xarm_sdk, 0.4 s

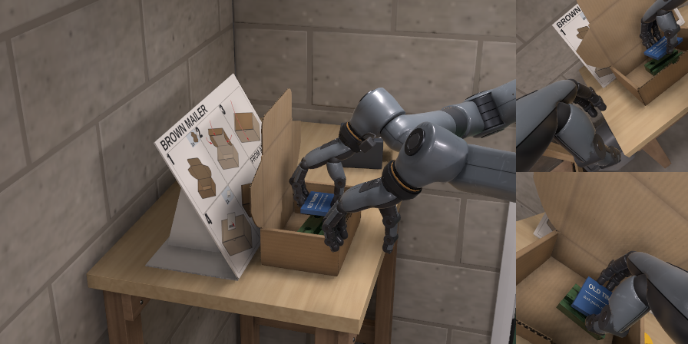R 629 -120 84, 4 8 -100, 98 -20 2, 51, tips 17 14 124, 27 81 125, 6 81 125, -16 82 121. L 547 138 144, -1 -8 -100, -95 32 -1, 63, tips 17 -7 124, 27 -86 125, 6 -87 124, -16 -86 121. Base. Camera 598 1235 773, 10 -90 -42, -99 -10 -2
right.set_servo_cartesian([629.2, -120.4, 83.8, 178.9, -4.6, 78.6])
right.set_gripper_position(447)
right.move_thumb(17.3, 14.2, 123.6)
right.move_index(26.7, 80.9, 124.6)
right.move_middle(5.6, 81.5, 124.6)
right.move_ring(-15.7, 81.6, 121.3)
left.set_servo_cartesian([547.0, 138.2, 144.0, -179.2, -4.5, -108.6])
left.set_gripper_position(556)
left.move_thumb(16.7, -7.1, 123.7)
left.move_index(27.2, -86.2, 124.5)
left.move_middle(5.6, -86.6, 124.5)
left.move_ring(-16.1, -86.4, 121.2)
base.move(0.0, 0.0, 0.0)

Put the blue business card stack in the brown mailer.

right.set_servo_cartesian([633.4, -117.1, 49.5, 178.5, -4.9, 78.8])
right.set_gripper_position(317)
right.move_thumb(17.2, 17.2, 123.6)
right.move_index(26.7, 78.9, 124.6)
right.move_middle(5.6, 80.5, 124.6)
right.move_ring(-16.7, 80.8, 121.3)
left.set_servo_cartesian([546.5, 137.5, 144.4, -179.1, -4.5, -108.6])
left.set_gripper_position(554)
left.move_thumb(16.8, -6.9, 123.6)
left.move_index(27.6, -86.7, 124.5)
left.move_middle(5.6, -86.5, 124.5)
left.move_ring(-16.5, -86.5, 121.2)
